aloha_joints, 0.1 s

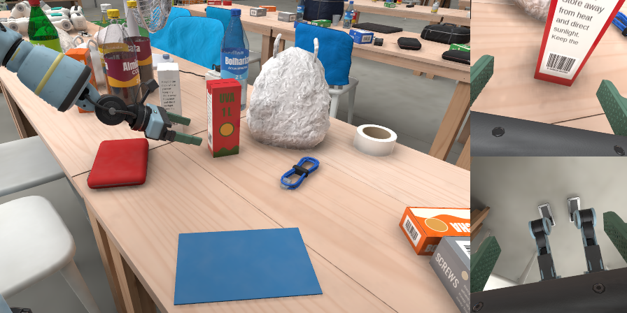R joints 136 12 -79 112 -73 97 -78, 365 9 229, 0 0 -100, 0 -100 0, 110. L joints 100 122 -110 106 -67 -17 -18, 320 732 70, 83 38 -41, 42 -91 0, 110. Torso joints 324. Camera 479 -3 457, -4 85 -53, 100 7 3
[1.747, 2.123, -1.912, 1.852, -1.170, -0.295, -0.307, 1.00, 2.372, 0.214, -1.383, 1.949, -1.271, 1.701, -1.365, 1.00, 0.324]

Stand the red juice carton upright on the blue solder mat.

[1.717, 1.998, -1.869, 1.755, -1.094, -0.297, -0.339, 1.00, 2.372, 0.215, -1.383, 1.950, -1.270, 1.701, -1.365, 1.00, 0.324]
